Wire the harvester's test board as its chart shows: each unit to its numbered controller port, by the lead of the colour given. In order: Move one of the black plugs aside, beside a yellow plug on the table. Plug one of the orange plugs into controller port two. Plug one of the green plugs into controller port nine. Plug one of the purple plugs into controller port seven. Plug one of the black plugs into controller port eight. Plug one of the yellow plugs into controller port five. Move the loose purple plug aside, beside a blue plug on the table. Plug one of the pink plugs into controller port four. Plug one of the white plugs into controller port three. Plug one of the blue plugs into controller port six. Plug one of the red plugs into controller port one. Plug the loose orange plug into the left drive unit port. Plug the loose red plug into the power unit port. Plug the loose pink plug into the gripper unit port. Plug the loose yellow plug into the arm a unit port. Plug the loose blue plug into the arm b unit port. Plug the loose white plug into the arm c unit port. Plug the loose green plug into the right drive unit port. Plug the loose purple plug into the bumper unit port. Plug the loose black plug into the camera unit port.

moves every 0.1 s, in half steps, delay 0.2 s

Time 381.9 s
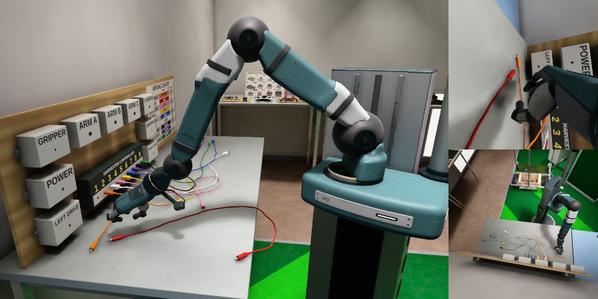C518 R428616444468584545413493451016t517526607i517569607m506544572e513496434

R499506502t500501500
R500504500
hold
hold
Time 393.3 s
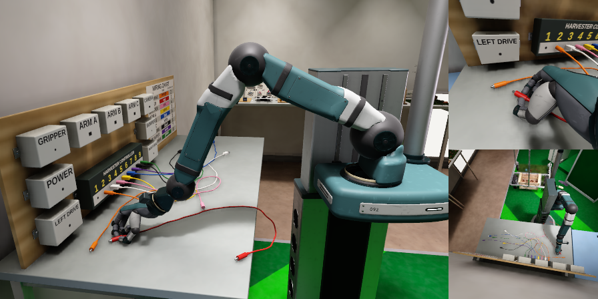C518 R425625429457579456428500569002t518533606i518558608m506543574e514509432

Rt500504497i501496497m500500497
Rm500500497
Rt500505498i501495498m500500497
Rt500504499m500500497
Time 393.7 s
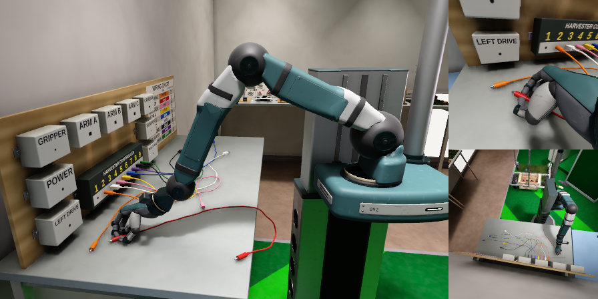C518 R425625430457579456428500569001t518534605i519557607m506543571e514509432

Rm500500497
Ri500495498m500500497
hold
Rm500500497
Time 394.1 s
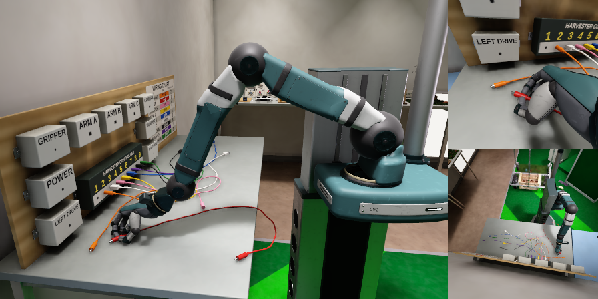C518 R425625430457579456428500569000t518535605i519557607m506543568e514509432

hold
Rm500500497
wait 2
R503494500m500501499
R503482500
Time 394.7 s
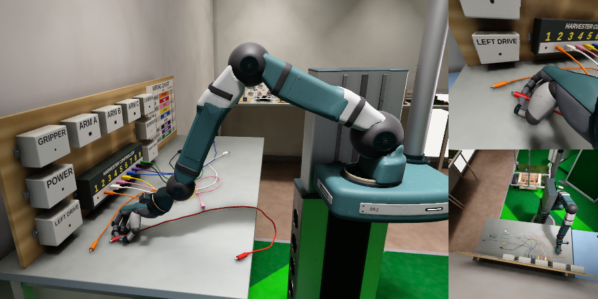C518 R425625430457579456427499569000t518535605i519557607m506543564e514509432

R501462498t501504499
R501448496496504499500t501502500i501497499m500501500
R503446487486510498500m500500501
R508456478476516495500m500500502
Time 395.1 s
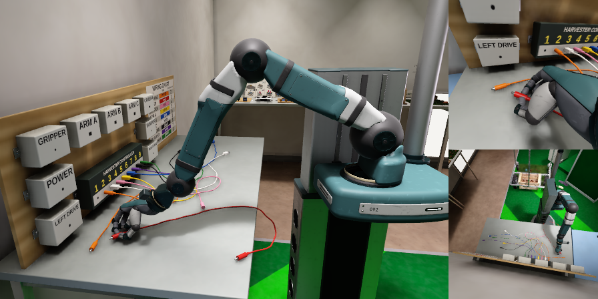C518 R425621429458579456428500569001t518535606i519557608m506544563e516506432

R509470474472518492500i500497498m500499503
R508480472472520492500
R508486472471520494500
R509488471472520492500
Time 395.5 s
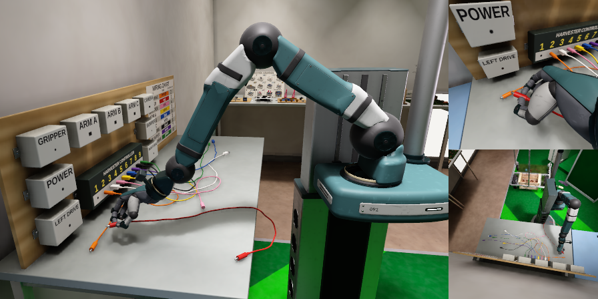C518 R427611425455573449435513575001t518534606i519557608m506544565e520498430

R509488471472520492500
R508488470472520492500
R511488469474520491500
R511488469474522491500
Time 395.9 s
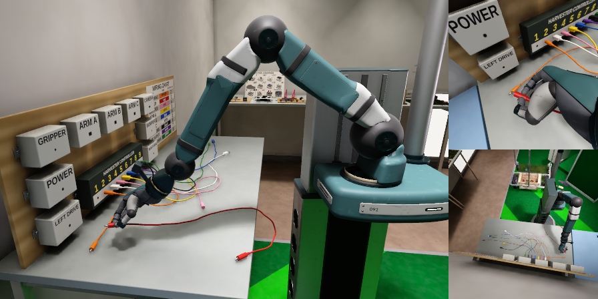C518 R428608419450564441448532579001t518534606i518557608m506544566e523496427

R509486468474522491500
R509486468474522491500
R509486468477522490500
R509486468477522490500
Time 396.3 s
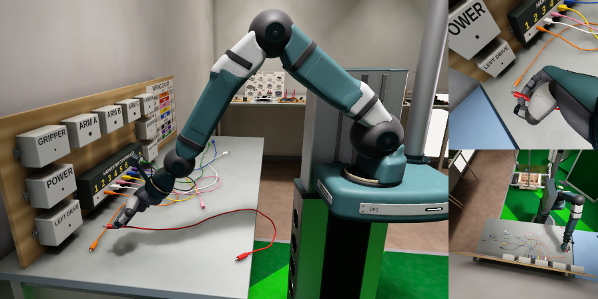C518 R430605413444555438464551578001t518534606i518557608m506544566e525493424

R511486469475524489500
R510486467476524488500
R510486467478524489500
R509488468479522490500
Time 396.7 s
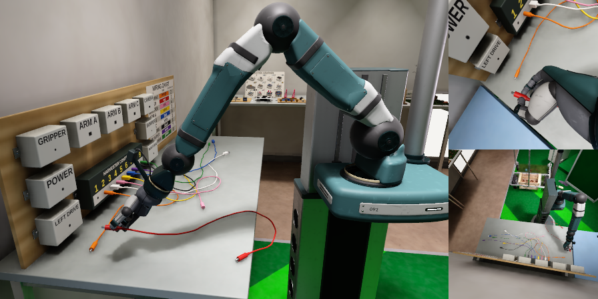C518 R432602406437548439482567572001t518534606i518557608m506544566e528490421

R507492480487514494500
hold
hold
hold
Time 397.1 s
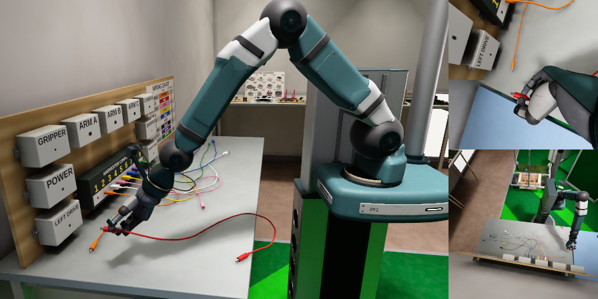C518 R433599400431544443497577563001t518534606i519557608m506544566e530488418

hold
hold
hold
B494500500
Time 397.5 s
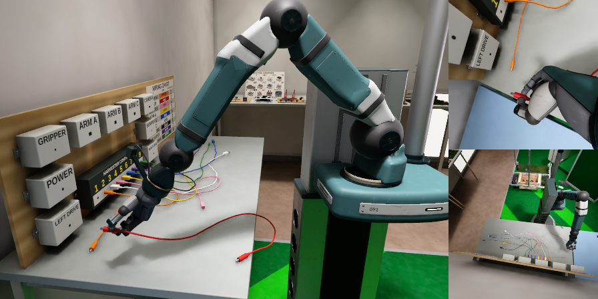C518 R434599400431544443497577563001t518534606i519557608m506544566e530488418

B483500500
B470500500
B459500500
B449500500
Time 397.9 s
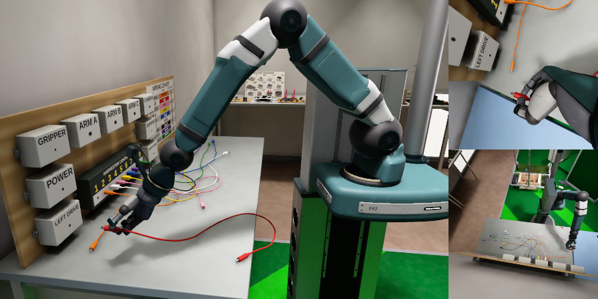C518 R433599403431545443497577563001t518534606i519557608m506544566e530488421

B442500500
B438500500
B436500499
B437500499
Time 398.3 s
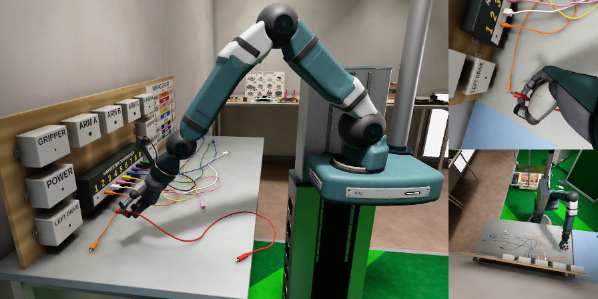C518 R433599424431544443497577563001t518534606i519557608m506544566e530488442

B442500499
B449500500
B458500500
B469500500
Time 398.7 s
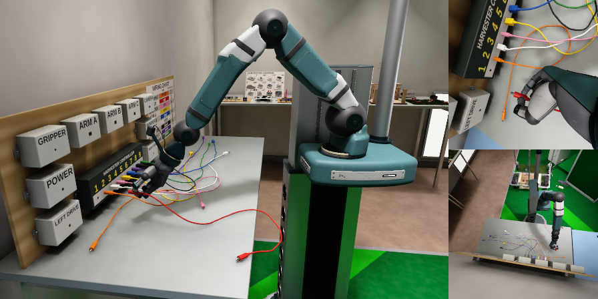C518 R433599454431544443497578563001t518534606i519557608m506544566e530488474

B482500500
hold
hold
hold
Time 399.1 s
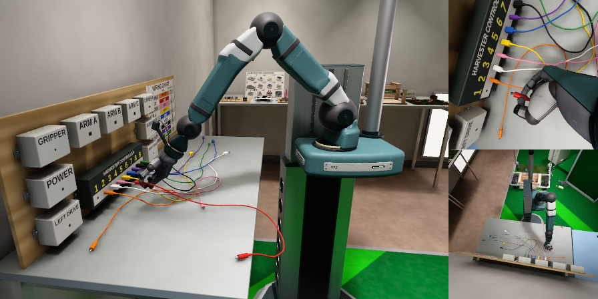C518 R433599465431544443497578563001t518534606i519557608m506544566e530488483

hold
hold
hold
hold
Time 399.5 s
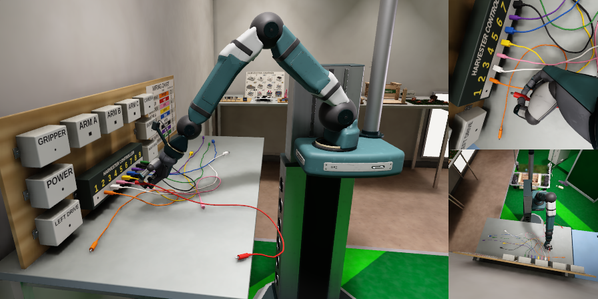C518 R433599465431544443497577563001t518534606i519557608m506544566e529488483

hold
hold
R488506487498500496500
R474512472498500490500
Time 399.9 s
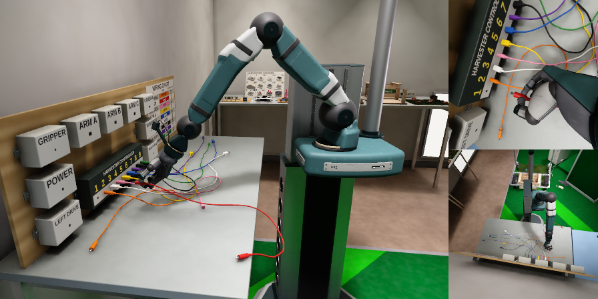C518 R433599465431544443497577563001t518534606i519557608m506544566e529488483

R459520459499500486500
R450524454497500485500
R442526466501500487500m500500501
R440528487499502492500
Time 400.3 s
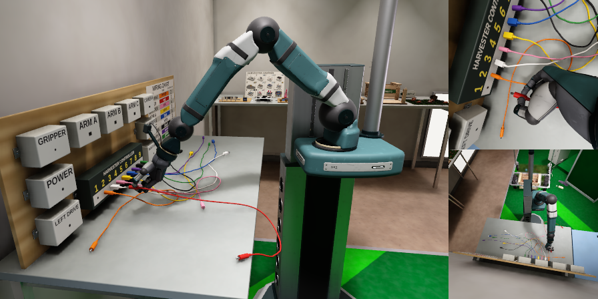C518 R428602460434548442502578562001t518534606i519557608m506544566e526492480

R448524505501502496500t501503499i501496498
R460518513501502498500t500504498m500501499
R477508509t500505498i501495498m500501498
R490502505m500500497
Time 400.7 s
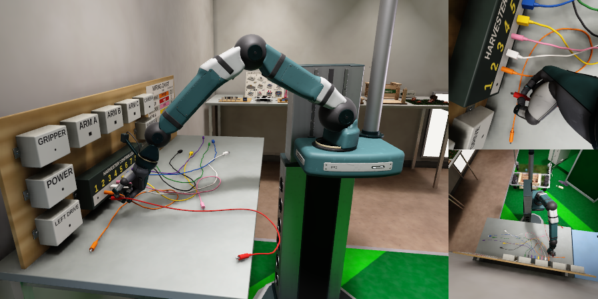C518 R416608456437553443509578562001t518534606i519557608m506544567e517504478

Rt500506497i501494497m500501497
hold
hold
hold
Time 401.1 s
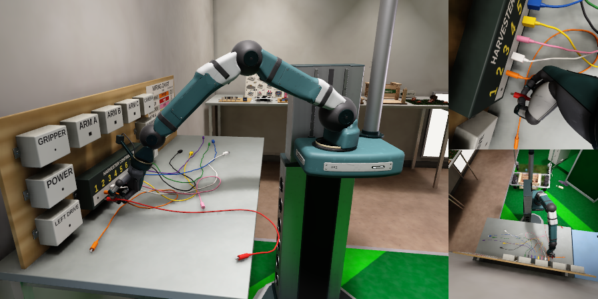C518 R413609457437553444509577563001t518535606i519556608m506544564e516506478

hold
hold
hold
Rt501504499i501496498
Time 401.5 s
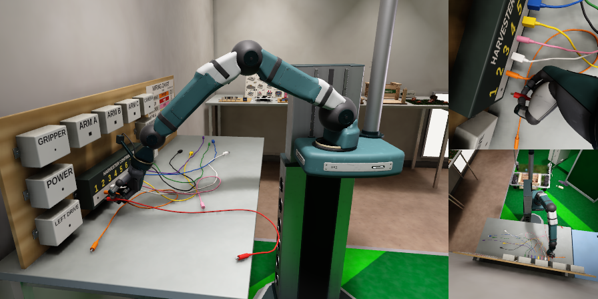C518 R413609457437553444509578563001t518535606i519556608m506545563e516506478

Rt500502499i500497499m500499501
Rm500499502
Rm500499503
hold
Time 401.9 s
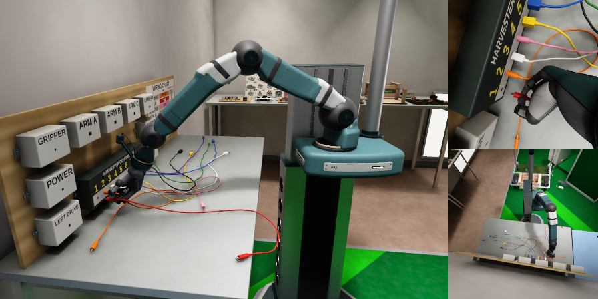C518 R413609457437553444509578563001t518535606i519557608m506545563e516506478

R496500499500500497500t501504499i501495498m500500502
R479500500501502490500t501507497i502493496
R469500502502504486500t501510495i502490494m500500499
R472498502t501512494i502488493m500501498
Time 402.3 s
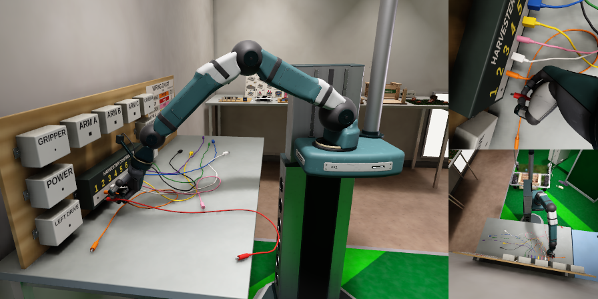C518 R413609457437553444510577563001t517535606i518557608m506544566e515507478

R480498501500502497500t501514493i502487492
R486498501t502516491i503485490m500501498
R486496501501500498500t503517490i501483489
Rt503518489i502482488
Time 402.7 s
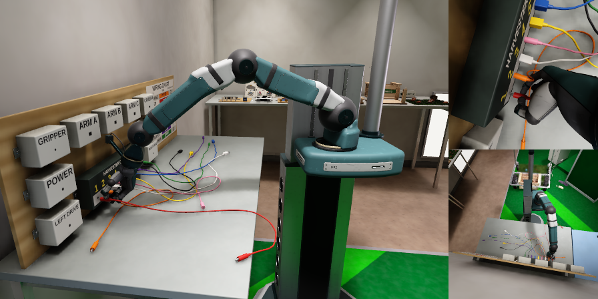C518 R408609458440558445517576562001t517535606i521556608m506545564e512512478

R494500500500500500500
hold
hold
R490500499500500497500
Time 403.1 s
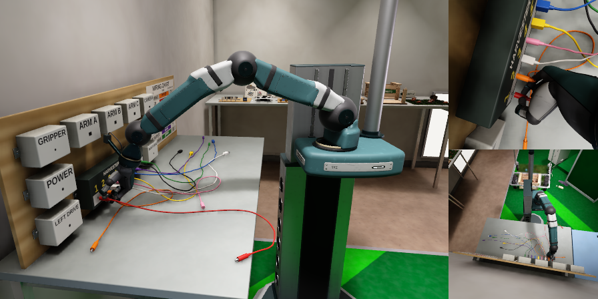C518 R407609458440558446518576562000t516536606i519556609m506545563e512513478

R486500501500502494500
R484500500498506496500
R483500501497508497500
R482500500497508497500
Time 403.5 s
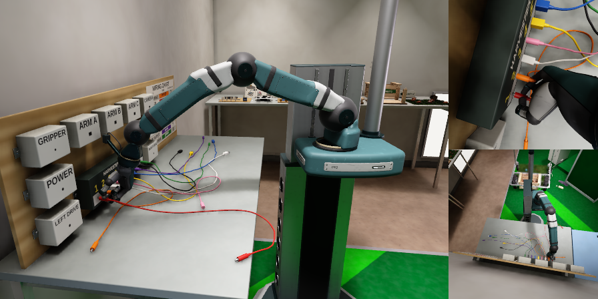C518 R406609458440559446520576562000t516536606i519557609m506545563e511515478

R479500500497508500500
R481500497497506500500
R484498497
R487500499
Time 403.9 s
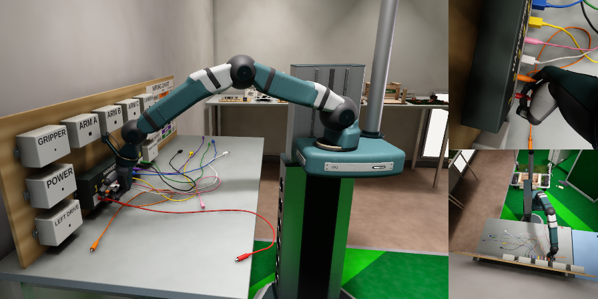C518 R405609458437559449525577558000t514536605i519557609m506545563e511516478

R489504504
hold
R490502499
hold
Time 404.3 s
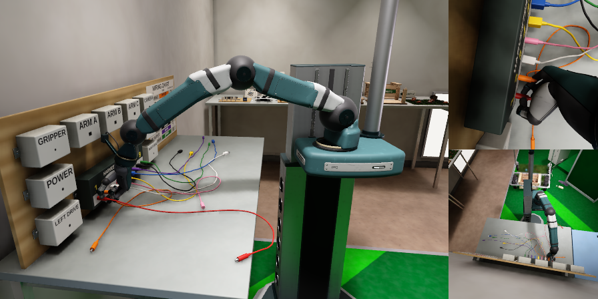C518 R404609459436559450526578557000t514536606i519557609m506545563e510517478

hold
hold
R496500499
R503500500
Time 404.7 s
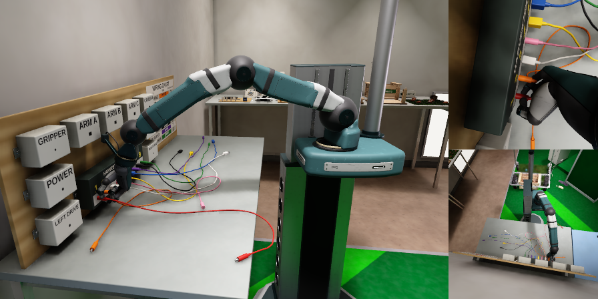C518 R404609459436559450526577558000t514536606i519556609m506545563e510517478

R504500498
R504500498
R506500500
hold
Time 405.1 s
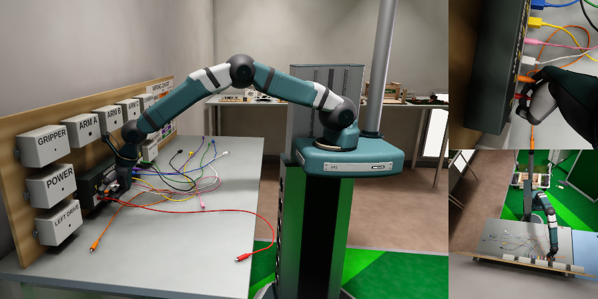C518 R405609459436558450526578557000t515535606i519556609m506545563e511516478

Rt504520488i503482487
hold
Rt504519488
R502500501t503514492i502488491m500499502
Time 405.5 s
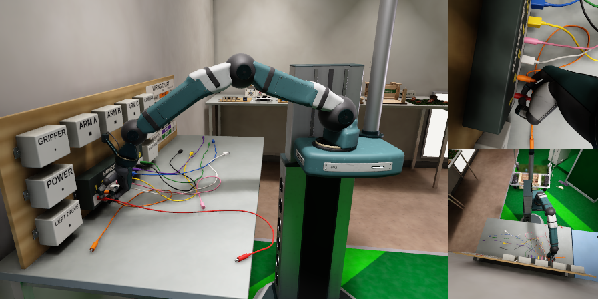C518 R405609458437559450526578558000t516535607i519556609m506545563e511515478

R499498502t502503497i500499496m500499506
Rt502495501i499507499m500498508
R500500500t502494502i499508500m500499508
R507500498t501493502i498508500m500499504
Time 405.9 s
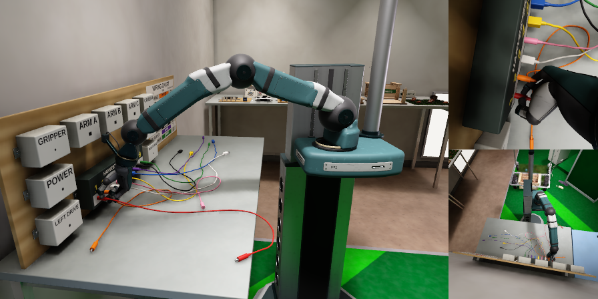C518 R405609458437559450526577558000t516535606i519556608m506544565e511516478

R515500497t500497500i499506500m500500503
R530498496
R544494498500498500500t500499499i500501500
R559482506i500499500
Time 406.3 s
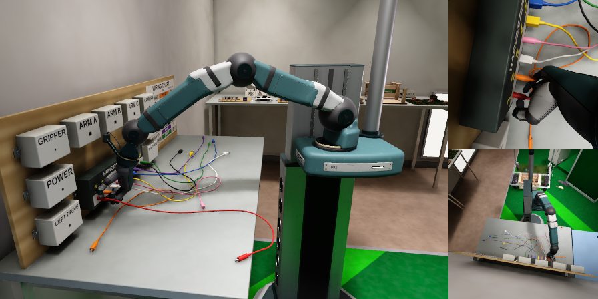C518 R406609458437559449526578558010t518529608i517565607m506543573e512514478

R566466515500500500500
R569448518
R565438517
R553444512
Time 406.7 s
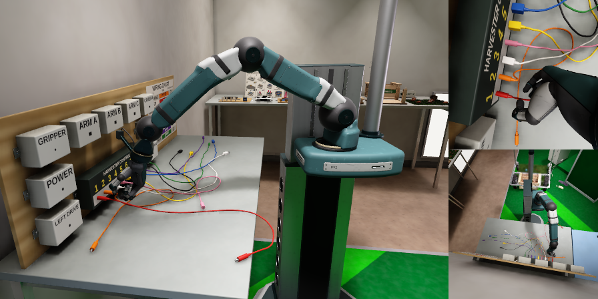C518 R418605459437558449525578558011t518528607i517566607m506543574e518502479

R540456508
R521476503
R507492501
hold
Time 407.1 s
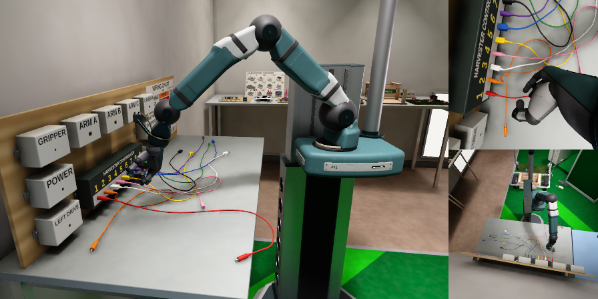C518 R430593462436558449525578558011t518528607i517566607m506543574e529489481

hold
R495502493505486504500t500498500i500502500
R490504484509472511500
R489504480511468512500
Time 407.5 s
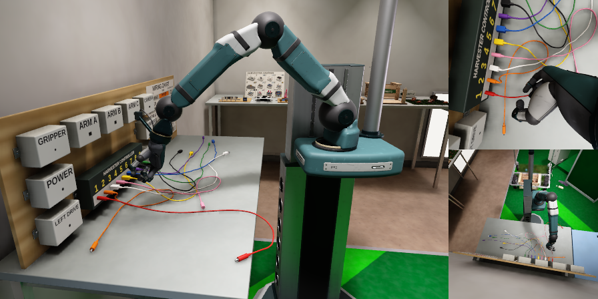C518 R431592462437559449525577558011t518528607i517566607m506543574e530488481

R490504481512468513500
R490504481512468513500
R490504481512468513500
R489504480512468513500
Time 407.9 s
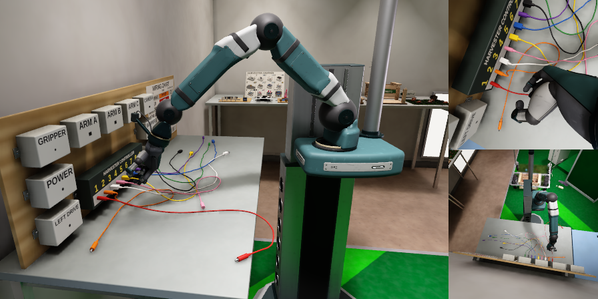C518 R429593458444558441505574567014t518526607i517568608m506543574e529489480

R490504481512470513500
R490502481514470515500
R490502478515470513500
R490504478515470513500
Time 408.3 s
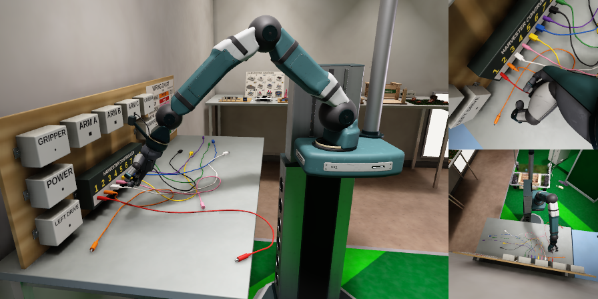C518 R427594454454559434482566573014t518526607i517568608m506543574e528491479

R490504478515470513500
R491504479517470514500
R491502479517470514500
R490502478517472514500
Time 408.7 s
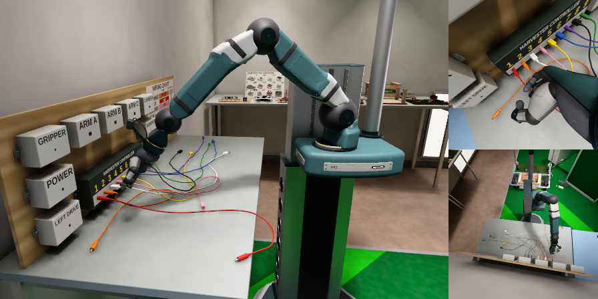C518 R425595449463563432459555573014t518526607i517568608m506543574e526492478

R490504478517472514500
R490504478517472514500
R490504478517472514500
R491510477518472516500
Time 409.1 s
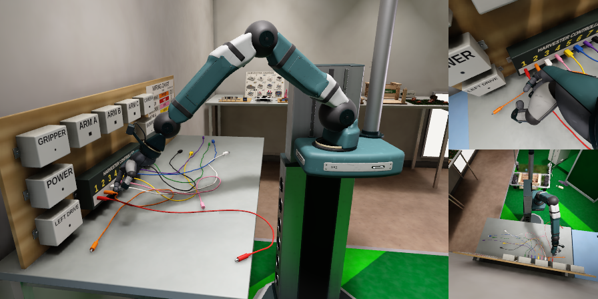C518 R423596445472568433438541567014t518526607i517568608m506543574e525494476

R493518478518472516500
R491524479518474516500
R490530478518474516500
R491534477518474516500
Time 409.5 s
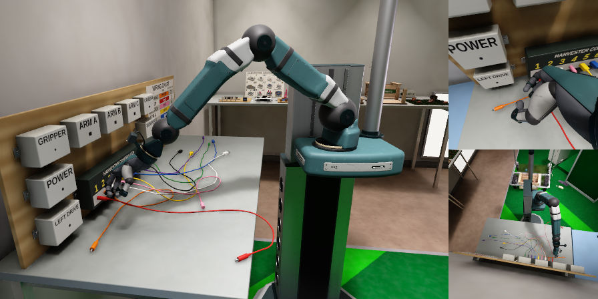C518 R421598440478574437421524557014t518526607i517568608m506543574e523497475

R493538475520474517500
R490544472520474517500
R488552468519476514500
R486554470514482512500
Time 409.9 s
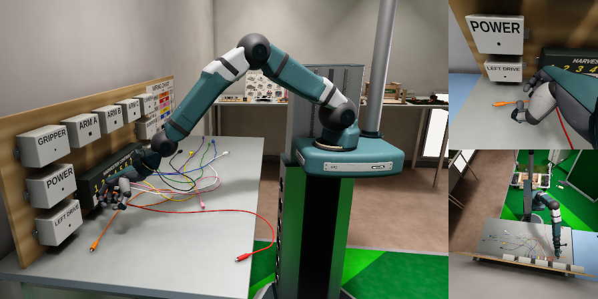C518 R419606435480581444410507542014t518526607i517568608m506543574e519503472

R487548473508488507500
R493530483
hold
R500500500499500502500
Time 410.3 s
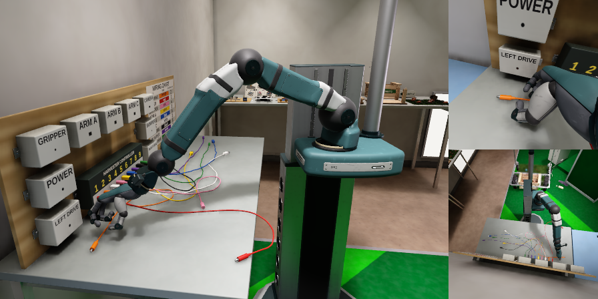C518 R416617429481585451404495529014t518526607i517568608m506543574e514513468

hold
R500500500
R498500499
R492504482500498500500
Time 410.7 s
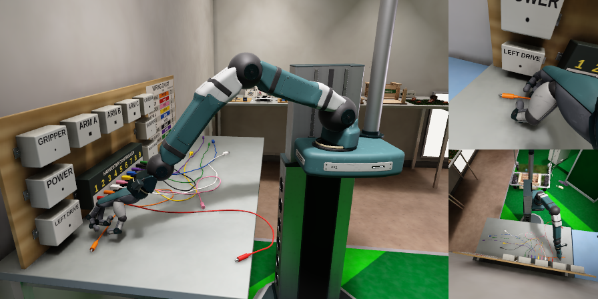C518 R416618429481585450404495529014t518526607i517568608m506543574e514515468

R483514467500496500500
R485524466500496500500
R487526473500496500500
R493522483
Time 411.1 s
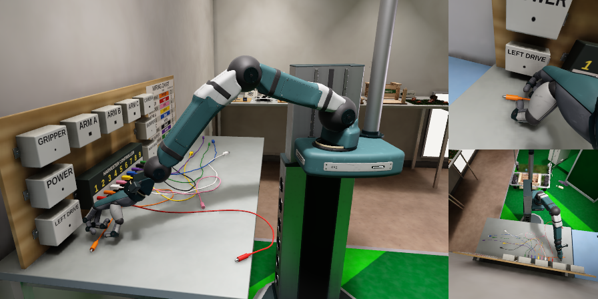C518 R414620425482585450404495527014t518526607i517568608m506543574e513518466

R498518496
R500510500
Rt499499500
Rt498499500
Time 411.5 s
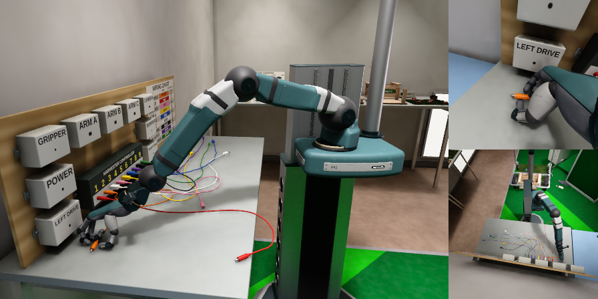C518 R412624421483585450403495525014t518526606i517568608m506543574e511523464

Rt499504500i501495500
Rt499504501i500495500
Ri500495500
Rt499503501i500495500
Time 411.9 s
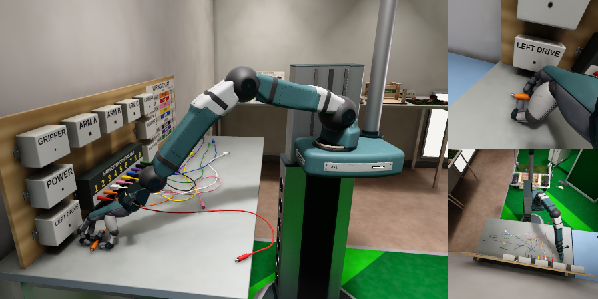C518 R413625421483585450403495525014t518526606i518567608m506543574e511524464

Ri501495500
Rt499502500i501495500
Rt499503500i501495500
Rt499504500i500495500
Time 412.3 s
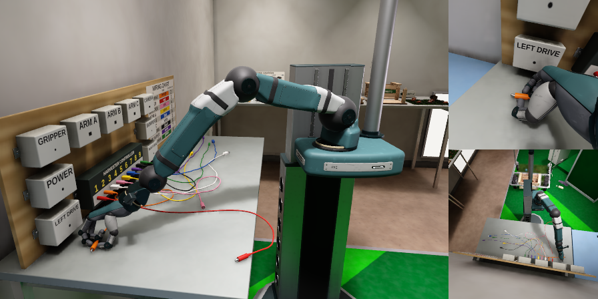C518 R413625421482585450403495525006t519530606i518561608m506543574e511523464

Rt499500500i500499500
Rt499501499i500498498
Rt499503498i501497497m500500497
R500504503t499505498i501495497
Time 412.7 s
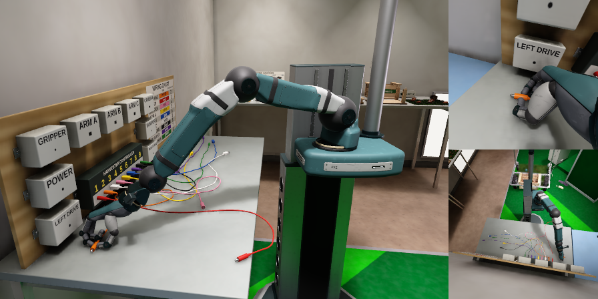C518 R413625421482585450403495525003t519532606i518557608m506543574e511524464

Ri501496498m500500497
Rt499504498i501495498m500500497
Rt499504498m500500497
Rt499504498m500500497
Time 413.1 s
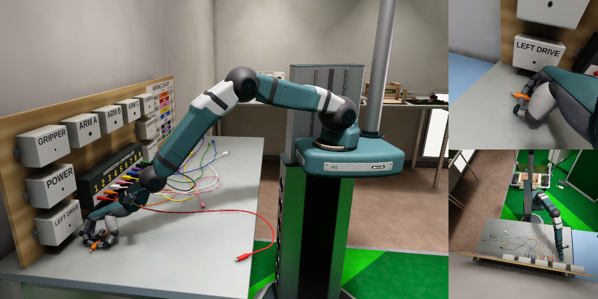C518 R412625421482585450403495525001t519534606i519556607m507543571e511524464

Ri500494498m500500497
hold
Rt499504498m500500497
hold
